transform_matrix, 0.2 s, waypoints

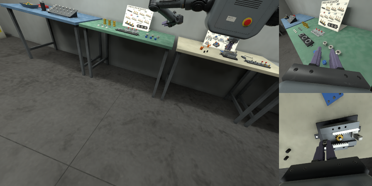R 559 -322 936, -6 1 -100, -3 -100 -1, 12. L 497 477 1040, 57 72 -38, 66 -69 -31, 29. Base. Camera -1075 378 1232, 77 11 -63, 26 -95 16
right matrix: 0.998 -0.028 -0.057 0.559 -0.028 -1.000 0.009 -0.322 -0.057 -0.007 -0.998 0.936; gripper: 0.012
left matrix: 0.490 0.656 0.574 0.497 0.072 -0.686 0.724 0.477 0.869 -0.313 -0.383 1.040; gripper: 0.029
base: 0.000 0.000 0.000

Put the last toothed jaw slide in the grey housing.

right matrix: 0.998 -0.028 -0.060 0.562 -0.027 -1.000 0.009 -0.322 -0.061 -0.008 -0.998 0.931; gripper: 0.000
left matrix: 0.489 0.656 0.574 0.497 0.072 -0.686 0.724 0.477 0.869 -0.313 -0.383 1.040
